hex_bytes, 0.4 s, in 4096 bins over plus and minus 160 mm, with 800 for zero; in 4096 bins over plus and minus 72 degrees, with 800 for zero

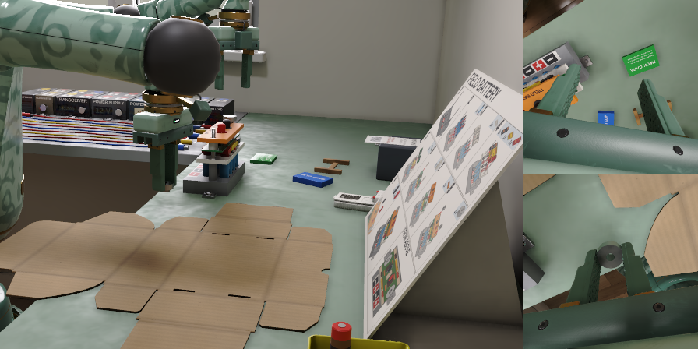R -155 297 1025, 0 100 0, -42 0 -91, 25. L -58 172 1389, 0 100 -1, 76 1 65, 64. Base. Camera 352, 1 26 96, 100 -3 0

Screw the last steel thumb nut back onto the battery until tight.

82C69944C80880170CFFF8EE8D57FF7F87FD6EE6B5800800800
